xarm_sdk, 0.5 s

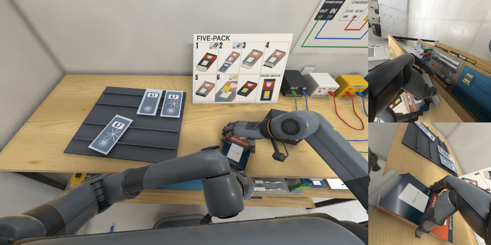R 393 -233 25, 6 -5 -100, 60 80 0, 96, tips 16 -15 121, 28 101 125, 6 100 125, -17 100 121. L 261 -168 16, 62 5 -79, 27 92 27, 11, tips 16 -26 123, 26 -70 125, 6 -36 73, -12 -33 68. Base. Head -4 53. Camera 124 -6 533, 60 -4 -80, -7 -100 0
right.set_servo_cartesian([392.8, -233.0, 25.5, -179.9, 4.3, 143.5])
right.set_gripper_position(850)
right.move_thumb(16.0, -15.5, 120.9)
right.move_index(28.5, 100.6, 125.2)
right.move_middle(5.6, 99.9, 125.0)
right.move_ring(-17.3, 99.9, 121.0)
left.set_servo_cartesian([260.9, -168.0, 16.2, 160.8, 33.8, 152.4])
left.set_gripper_position(98)
left.move_thumb(16.1, -25.6, 123.2)
left.move_index(25.6, -70.3, 125.1)
left.move_middle(5.6, -36.0, 72.7)
left.move_ring(-12.4, -33.0, 67.7)
base.move(0.0, 0.0, 0.0)
head.move(-4.2, 52.7)

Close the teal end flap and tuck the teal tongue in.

right.set_servo_cartesian([393.0, -232.6, 23.2, -179.9, 4.2, 143.2])
right.set_gripper_position(748)
right.move_thumb(19.3, -5.3, 124.5)
right.move_index(28.5, 99.3, 125.3)
right.move_middle(5.6, 100.0, 125.0)
right.move_ring(-19.3, 99.2, 121.1)
left.set_servo_cartesian([272.0, -177.7, 11.2, 154.4, 32.5, 154.0])
left.set_gripper_position(103)
left.move_thumb(15.7, -25.8, 122.9)
left.move_index(25.9, -71.0, 125.2)
left.move_middle(5.6, -36.0, 72.6)
left.move_ring(-12.6, -33.5, 67.1)
